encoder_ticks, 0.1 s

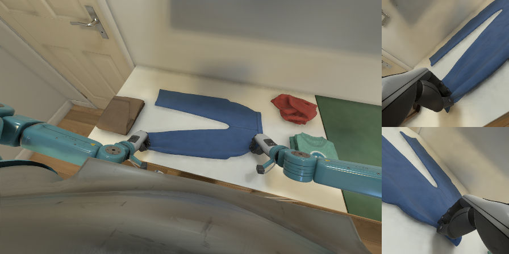R joints 68 64 -113 129 0 -53 89, 368 -222 16, 5 2 -100, 96 26 5, 0, tips 15 36 125, 21 49 125, 8 49 125. L joints 61 66 -123 141 -16 -78 111, 281 251 16, 5 0 -100, -100 -7 -5, 0, tips 15 -37 125, 21 -49 125, 4 -46 125. Torso joints 315. Base. Head 12 62. Camera 128 13 571, 46 10 -88, 21 -98 0
2819,2771,765,3512,2043,1440,3056,0,15,36,125,21,49,125,8,49,125,2739,2799,650,3647,1867,1161,3308,0,15,-37,125,21,-49,125,4,-46,125,315,0,0,2048,2185,2754

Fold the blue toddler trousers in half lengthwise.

2842,2772,769,3519,2094,1433,3034,0,19,71,108,18,26,113,5,38,119,2772,2812,668,3655,1927,1181,3280,0,19,-72,107,18,-26,113,5,-36,119,314,0,0,2048,2185,2753
